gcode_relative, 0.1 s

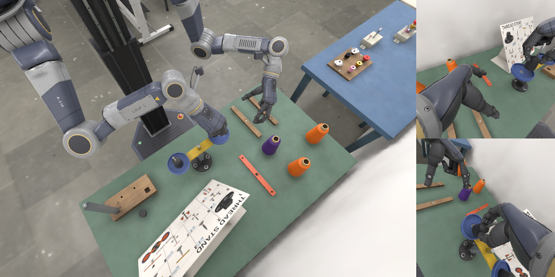R 446 95 242, 0 2 -100, 88 47 1, 23, tips 15 29 124, 24 67 125, 6 66 125, -10 43 56, -22 42 51. L 454 275 203, -16 -59 -79, -96 27 0, 96, tips 15 11 124, 24 -103 125, 6 -104 125, -10 -40 66, -22 -39 60. Base. Camera 699 -112 900, -33 23 -92, 61 79 -1

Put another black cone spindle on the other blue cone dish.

T1 G91 G1 X2.9 Y5.2 Z-1.2 A0.0 B0.0 C0.4 S7.3
